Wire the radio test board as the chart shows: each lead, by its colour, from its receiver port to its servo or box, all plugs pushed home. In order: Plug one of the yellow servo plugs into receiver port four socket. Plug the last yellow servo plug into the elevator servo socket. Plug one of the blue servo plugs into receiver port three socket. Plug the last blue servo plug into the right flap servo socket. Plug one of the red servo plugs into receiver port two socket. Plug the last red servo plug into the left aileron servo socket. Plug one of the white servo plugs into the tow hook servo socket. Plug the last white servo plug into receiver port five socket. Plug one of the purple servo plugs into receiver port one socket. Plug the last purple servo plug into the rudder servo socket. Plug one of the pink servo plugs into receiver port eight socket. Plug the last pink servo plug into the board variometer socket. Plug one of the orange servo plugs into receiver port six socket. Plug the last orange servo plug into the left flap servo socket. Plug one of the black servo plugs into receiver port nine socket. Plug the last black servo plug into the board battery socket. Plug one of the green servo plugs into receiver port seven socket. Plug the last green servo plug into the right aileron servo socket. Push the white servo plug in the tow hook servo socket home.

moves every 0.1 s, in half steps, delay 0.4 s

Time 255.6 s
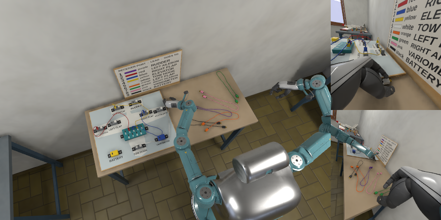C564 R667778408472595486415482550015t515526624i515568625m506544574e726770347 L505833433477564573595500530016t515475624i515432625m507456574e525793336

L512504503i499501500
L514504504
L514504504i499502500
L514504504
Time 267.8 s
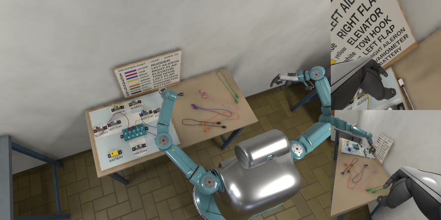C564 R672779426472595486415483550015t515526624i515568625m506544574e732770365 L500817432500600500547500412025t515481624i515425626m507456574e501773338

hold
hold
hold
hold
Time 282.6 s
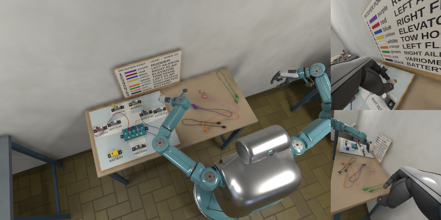C564 R672778427472595486415482550015t515526624i515568625m506544574e732769366 L497809419487592537596521481004t516467624i516440626m506456565e494777330

L471486468472520518500e486476477
L470488469472518518500
L471490470473518516500
L472494469473520516500
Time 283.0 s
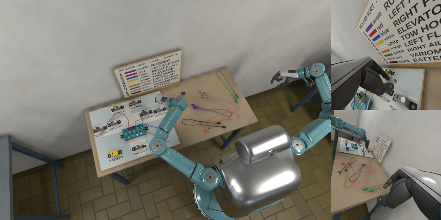C564 R672778427472595486415482550015t515526624i515568625m506544574e732769366 L490805412479596520589527462004t516467624i516440626m506456565e490773326

L471496468473520516500
L471500468473520516500
L472502469472520518500
L472504469472518518500
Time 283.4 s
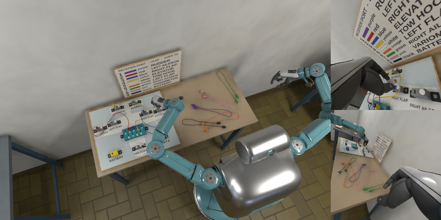C564 R672778427472595486415482550015t515526624i515568625m506544574e732770366 L483803404468595504578529445004t516467624i516440626m506456565e488769320

L472506469473518516500
L471510468473520516500
L471514468473520516500
L472518469472520518500
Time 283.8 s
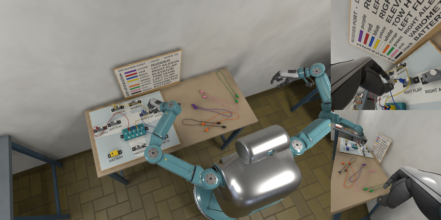C564 R672778427472595486415482550015t515526624i515568625m506544574e732770366 L476802397455589492565526428004t516467624i516440626m506456565e485768315

L474522470472520518500e492498471
L474528470473518516500
L474536470473518516500
L477546472477516514500
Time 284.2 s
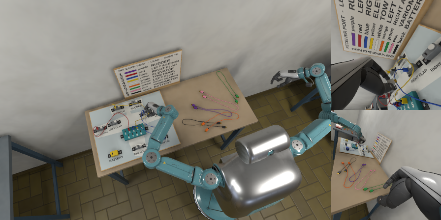C564 R672778427472595486415482550015t515526624i515568625m506544574e732770366 L470804390442580482550517415004t516467624i516440626m506456565e483769308

L482550479485512509500
L490546486492506505500
L495538492496502502500
L498526496
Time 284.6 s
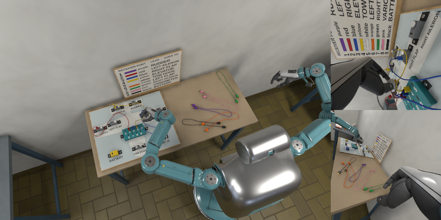C564 R672778427472595486415482550015t515526624i515568625m506544574e732769366 L464809384431568477538507408004t516467624i516440626m506456565e482769304

L500512500
hold
hold
hold
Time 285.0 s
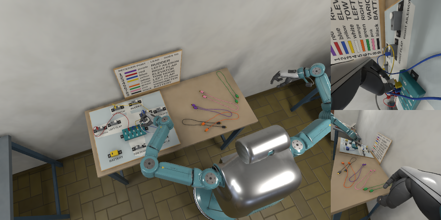C564 R672778427472595486415482550015t515526624i515568625m506544574e732769366 L461820380426563476532501405004t516467624i516440626m506456565e481773302

hold
L499506502502502497500
L498512503501504494500
L498514503500502496500
L499510502499500497500
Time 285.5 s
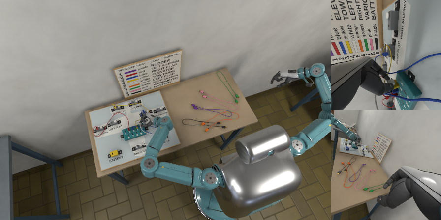C564 R672778427472595486415482550015t515526624i515568625m506544574e732769366 L461820380426563476532501405004t516467624i516440626m506456565e481773302

L499506502495498497500
L500504500490496496500
L500504500504494500500
L501504498517494506500t500493498i501509497
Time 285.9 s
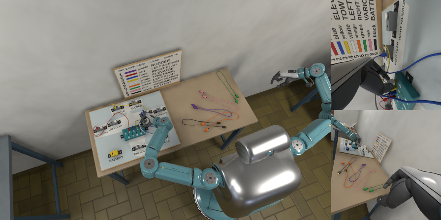C564 R672778427472595486415482550015t515526624i515568625m506544574e732769366 L461823381428565477531501405004t516467624i516440626m506456565e481774301

L499504497516496505500t500492498i501510497
L498504499503496502500t501490497i502511496m500500499e501496503
L497504501494498499500t501489497i502512496
L500504500489502495500t501487496i502514495
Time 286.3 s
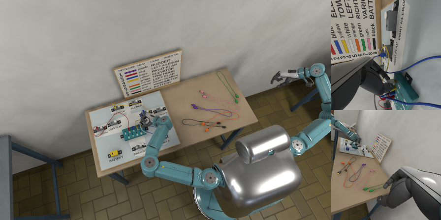C564 R673778427472595486415482550015t515526624i515568625m506544574e732769366 L461823381428566476535504406004t515467624i516440626m506456565e481775302

Lt502486496i502515495m500499499
hold
hold
L498506499505492503500t502483494i503519493
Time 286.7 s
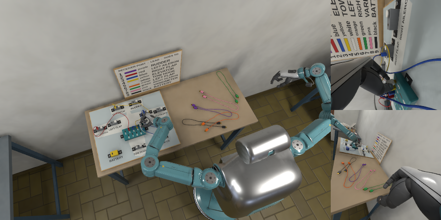C564 R673778427472595486415482550015t515526624i515568625m506544574e732769366 L461824381429565474535502406003t514467624i516441626m506456564e481774303

L498508499510486506500t502482494
L499510502501482503500i504520492
L499510502489484495500t503482494
L500510500487496494500
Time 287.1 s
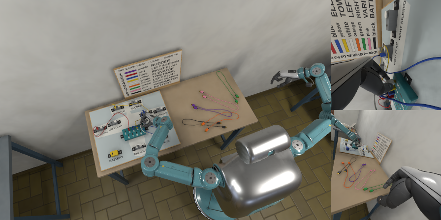C564 R673778427472595486415482550015t515526624i515568625m506544574e732769366 L461824381429566474536501407004t515466624i516441626m506455563e481774303

L500510496492508497500
L499512490504516500500
L499512490516518505500
L499512490513508506500
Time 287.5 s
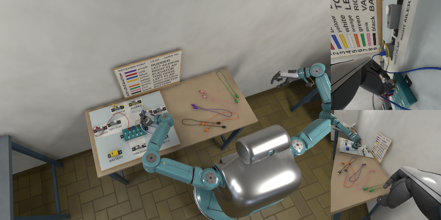C564 R673778428472595486415482550015t515526624i515568625m506544574e732769366 L461824382432564466545500411003t513465624i518441626m506455563e483774309

L497514493506496501500
L495514497493484496500
L496512500484480492500
hold
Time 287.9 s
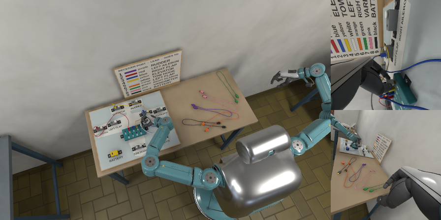C564 R673778427472595486415482550015t515526624i515568625m506544574e732769366 L462824381427564477536508407002t513465624i518440626m506455563e481775303

L499510494498502499500
L498508492500512500500
L498504492498518499500
L497504493495516497500
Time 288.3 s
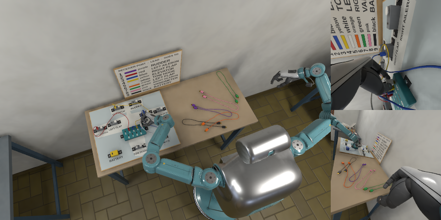C564 R673778428472595486415482550015t515526624i515568625m506544574e732769366 L462824382431564467545502411002t512464624i518440626m506455563e483775309

L498502496495512497500e495488485
hold
hold
hold
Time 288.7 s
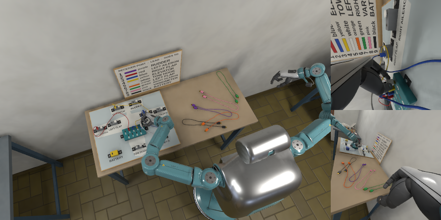C564 R672778427472595486415482550015t515526624i515568625m506544574e732769366 L461824381428564474535502407002t513465624i519440626m506455563e481775304

hold
hold
L499506494507494500500t503482494
L495506492517488499500i501522491
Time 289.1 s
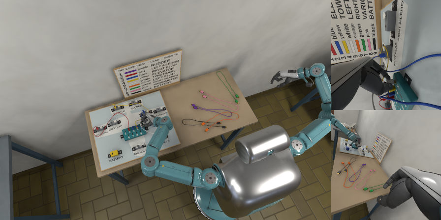C564 R672778427472595486415482550015t515526624i515568625m506544574e732770366 L461824381428565475533501406002t514465624i519440626m506455563e481773303

L494506491522484499500
L495508492520482498500
L496510495503482495500
L497512498486484492500
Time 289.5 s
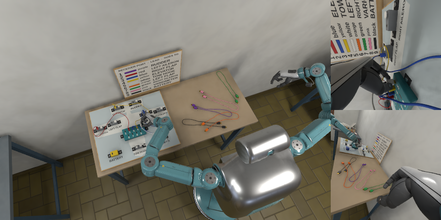C564 R673778427472595486415482550015t515526624i515568625m506544574e732770366 L461824381429566476537507407002t513465624i519440626m506455563e481774303

L500514496484496492500
L501514494489510495500
L499514490500514500500
L499514487508514503500
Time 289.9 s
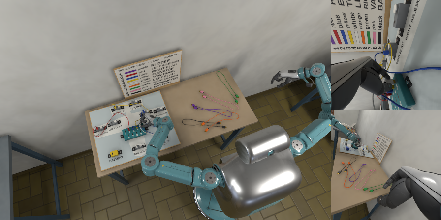C564 R673778427472595486415482550015t515526624i515568625m506544574e732770366 L461824381434569471548509413002t512464624i518440626m506455563e482775306

L499516487511512505500
L497516489511510505500
L496516491510502504500
L495516492504494500500
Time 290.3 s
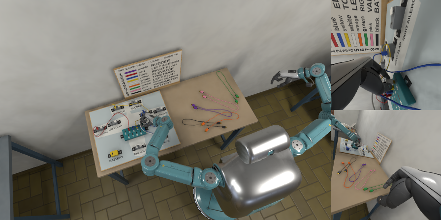C564 R673778427472595486415482550015t515526624i515568625m506544574e732770366 L461824381431569477541510409002t512464624i518440626m506455563e481775302

L496516495495488497500
L495516497488484493500
L495514497485484490500
L494514494485486493500
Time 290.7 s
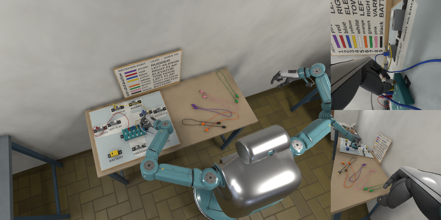C564 R673778427472595486415482550015t515526624i515568625m506544574e732770366 L461824380428568484538518409001t511463623i518439626m506455563e480776300

L495514492495494497500
L498514492502504501500
L497510489502514501500
L498508492496520500500
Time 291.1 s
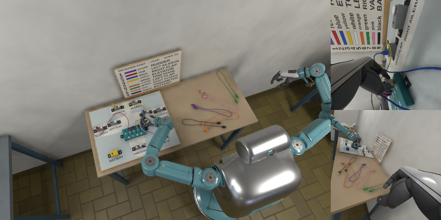C564 R673778427472595486415482550015t515526624i515568625m506544574e732770366 L461824381433569471548510413001t511463623i518439626m506455563e482775306

L497506493492518497500
L499504494494514499500
L499506494497508498500
hold
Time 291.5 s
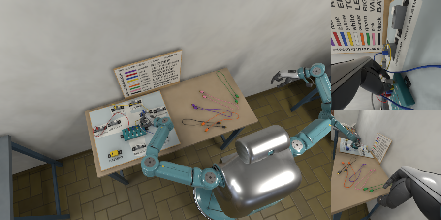C564 R673778427472595486415482550015t515526624i515568625m506544574e732770366 L461824381431568478540511409001t511463623i518439626m506455563e481775302

hold
L499508497505490503500t504482493i501524490
L500508496512480507500e504504519
L500510496516478508500e506504525
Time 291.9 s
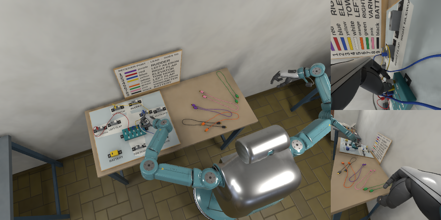C564 R673778427472595486415482550015t515526624i515568625m506544574e732770366 L461824381430569481534509406002t513463624i518439626m506455563e480775299

L501508498514478508500i492515493
L502506501498478499500i491512494
L501506503484480492500t509493498
L502502501482496491500t511494499m500500499
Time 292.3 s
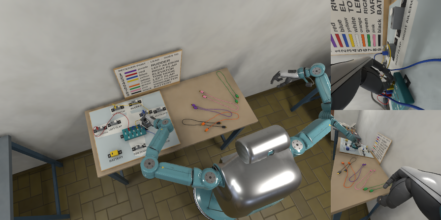C564 R672778427472595486415482550015t515526624i515568625m506544574e732769366 L461825380429567479544517412000t509454620i528449624m506455563e481776302

L504502498489514495500t511499501i499513495
L502502497502520501500t509500502i501513496
L500504496512518507500t506497500i502514496
L499506497516516508500t505493498i503515494
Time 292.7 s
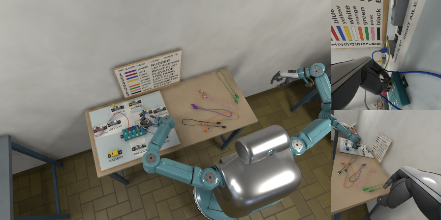C564 R672778428472595486415483550015t515526624i515568625m506544574e732770366 L461826380434567466554510416000t506455620i516441626m506455563e483776309

L499506497516512508500t504489496i503517493
L498506496513504506500t504486495i504519492
L497506498508494503500t504485495i504521492
L497506501498486496500t504483494i503523490
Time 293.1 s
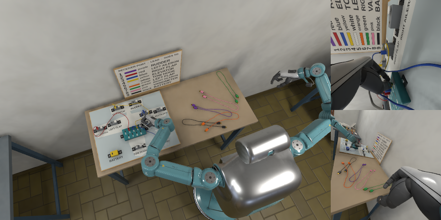C564 R673778427472595486415482550015t515526624i515568625m506544574e732770366 L462826380428566479542517411000t513460623i516443626m506455562e481776302

L498502503490484494500t503488495i499514493
L500502504485482490500
L500498504486484492500t504504503i498498502m500502512
L503500502497496498500i497498502
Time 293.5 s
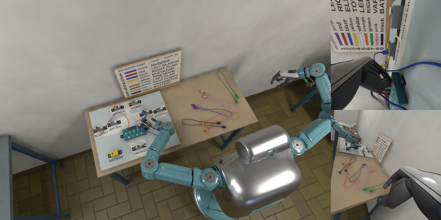C564 R672778427472595486415482550015t515526624i515568625m506544574e732770366 L461826379428566480544522413000t513454621i521452623m506455562e481777302

L503500499507508504500i497500501
L501496498505516503500t504499502i499504499
L500494500499518502500t504497501
L500496500t504495501
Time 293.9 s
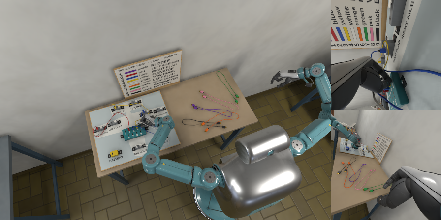C564 R672778427472595486415483550015t515526624i515568625m506544574e732770366 L461827379433567468553513416000t511456622i519450625m507457568e482777307

Lt504494499
Lt505487495i502512495m500500498
Lt506478492i504521491m500500497
Lt507475490i505524488m500500497
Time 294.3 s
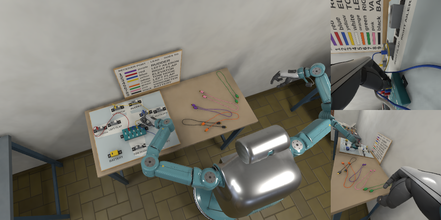C564 R672778427472595486415482550015t515526624i515568625m506544574e732770366 L461826380429566477543515411000t511459625i517450625m506457574e481777303

Lt507476491m500500497
Lm500500497
Li503517491m500500497
Li503515492m500500497
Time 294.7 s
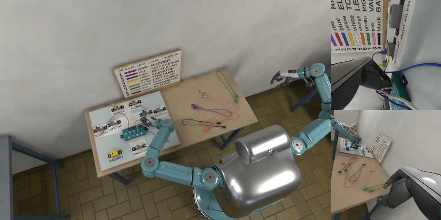C564 R672778427472595486415482550015t515526624i515568625m506544574e732770366 L461826380429566477543515411000t509456624i517453624m506457572e481777303

Lm500500497
Lm500500497
Lm500500497
Lm500500497
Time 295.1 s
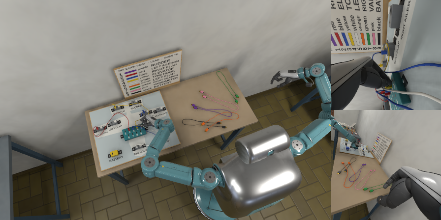C564 R672778427472595486415482550015t515526624i515568625m506544574e732770366 L461826380429566477543515411000t508452623i518458622m506455570e481777303

Lm500500497
Lm500500497
Lm500500497
hold
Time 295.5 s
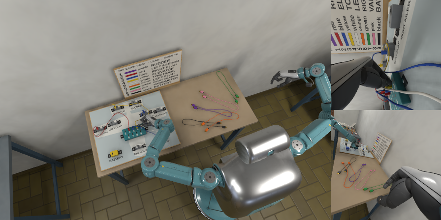C564 R672778427472595486415482550015t515526624i515568625m506544574e732770366 L461826380429566477543515411000t508452623i518458622m506454567e481777303

hold
Lm500501498
hold
hold
hold
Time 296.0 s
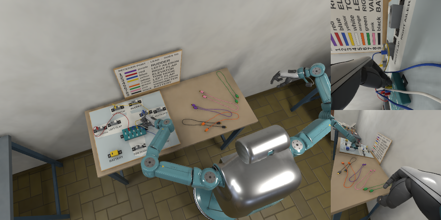C564 R672778427472595486415482550015t515526624i515568625m506544574e732770366 L461826380429566477543515411000t508452623i518458622m506454565e481777303

Lm500501498
hold
hold
hold
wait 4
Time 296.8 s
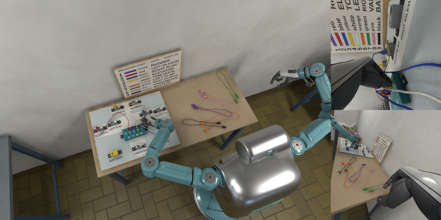C564 R672778427472595486415482550015t515526624i515568625m506544574e732770366 L461826380429566477543515411000t508452623i518458622m506454564e481777303

hold
hold
hold
hold
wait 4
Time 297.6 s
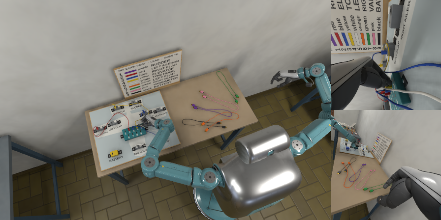C564 R672778427472595486415482550015t515526624i515568625m506544574e732770366 L461826380429566477543515411000t508452623i518458622m506454564e481777303

hold
hold
hold
hold
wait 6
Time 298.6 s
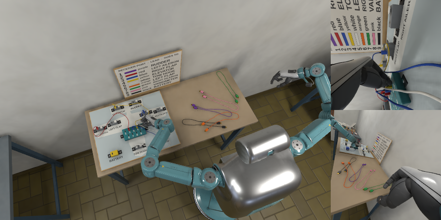C564 R672778427472595486415482550015t515526624i515568625m506544574e732770366 L461826380429566477543515411000t508452623i518458622m506454564e481777303

hold
hold
hold
hold
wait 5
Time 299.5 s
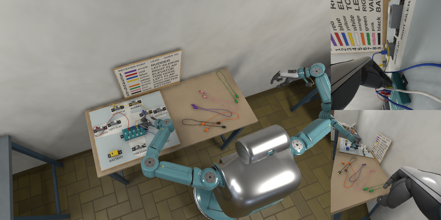C564 R672778427472595486415482550015t515526624i515568625m506544574e732770366 L461826380429566477543515411000t508452623i518458622m506454564e481777303

hold
hold
Lt509487495i502510495m500501500
Lt508503500i499493501m500500502
Lt507518501i497479503m500501505
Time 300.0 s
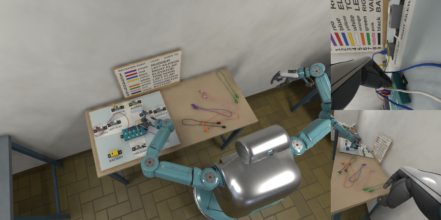C564 R672778427472595486415482550015t515526624i515568625m506544574e732770366 L461826380429566477543515411000t508452623i518458622m506454564e481777303

Lt508521502i497473504m500502509
Lt507520502i497477503m500501508
Lt504512501m500502504
Li499496500m500500502
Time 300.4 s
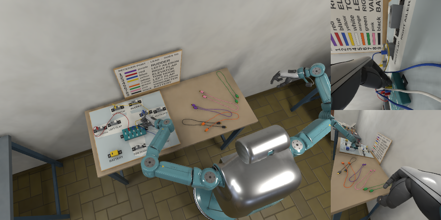C564 R672778427472595486415482550015t515526624i515568625m506544574e732770366 L461826380429566477543515411000t507453623i518457622m506455565e481777303

Lt501503500i500497500
Lt500501500
Li500499500
L500494500i499500500
